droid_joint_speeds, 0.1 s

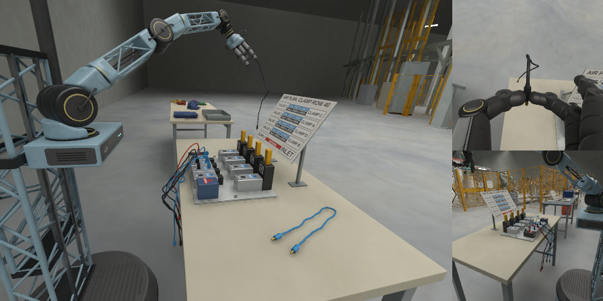R joints -48 51 -31 26 3 72 124, 876 554 1428, 64 1 -77, 1 -100 -1, 4, tips 0 -15 158, 30 95 176, 0 12 160, -30 95 177. Torso joints 553. Base. Camera 417 -839 1309, 24 92 -32, 97 -23 5

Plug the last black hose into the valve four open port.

[0.01, 0.01, 0.00, -0.01, 0.00, 0.00, 0.00, 1.00, 0.000, 0.000, 0.000, 0.000, 0.000, 0.000, 0.000, 0.000, 0.000, 0.000, 0.000, 0.000, 0.000, 0.000, 0.000, 0.00]
